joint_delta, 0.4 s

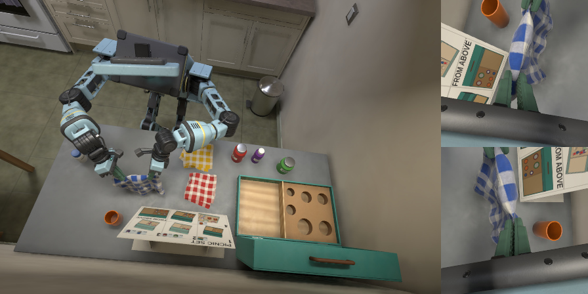R joints 137 4 -72 52 -87 78 -61, 688 55 179, 26 48 -84, 87 25 41, 3. L joints 146 40 -86 91 -89 75 -25, 653 169 181, 48 -26 -84, -87 -26 -42, 10. Torso joints 226. Base. Camera 899 404 1111, -44 3 -90, -20 97 13

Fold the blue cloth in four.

R507479474494443440586501 L471501518424511462330495 B500500500
